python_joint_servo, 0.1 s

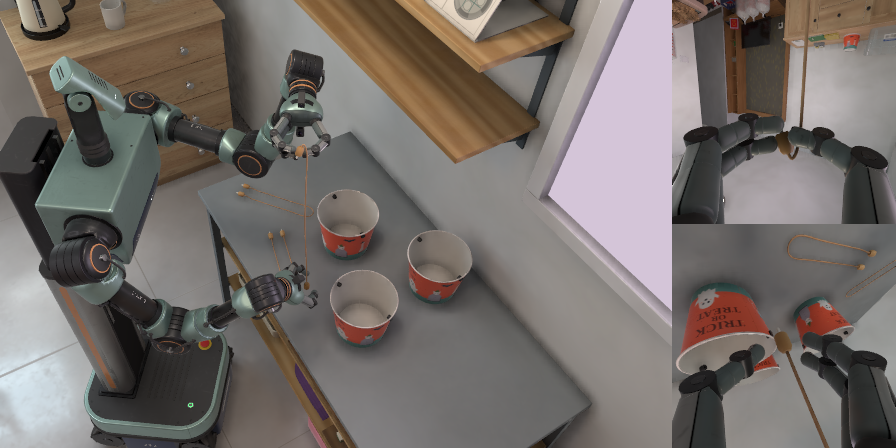R joints 24 -2 114 38 -107 -102, 544 -86 211, 35 62 -71, -62 71 32, 37, tips 0 -28 145, 12 27 146, -12 25 146. L joints 79 -14 83 70 -97 -108, 524 -84 663, 7 -98 -18, 100 7 0, 6, tips 0 13 130, 12 -8 130, -12 -13 131. Torso joints 696. Base. Camera 637 -1000 1576, -2 63 -77, 100 8 4
right.servo_j([0.412, -0.033, 1.995, 0.669, -1.875, -1.776])
right.gripper.move(0.037)
right.move_thumb(0.000, -0.028, 0.145)
right.move_index(0.012, 0.027, 0.146)
right.move_middle(-0.012, 0.025, 0.146)
left.servo_j([1.375, -0.238, 1.457, 1.217, -1.691, -1.877])
left.gripper.move(0.006)
left.move_thumb(0.000, 0.013, 0.130)
left.move_index(0.012, -0.008, 0.130)
left.move_middle(-0.012, -0.013, 0.131)
torso.move(0.696)
base.move(0.000, 0.000, 0.000)

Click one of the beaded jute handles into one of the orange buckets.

right.gripper.move(0.039)
right.move_thumb(0.000, -0.029, 0.146)
right.move_middle(-0.012, 0.027, 0.147)
left.gripper.move(0.000)
left.move_thumb(0.000, 0.011, 0.128)
left.move_middle(-0.012, -0.010, 0.130)
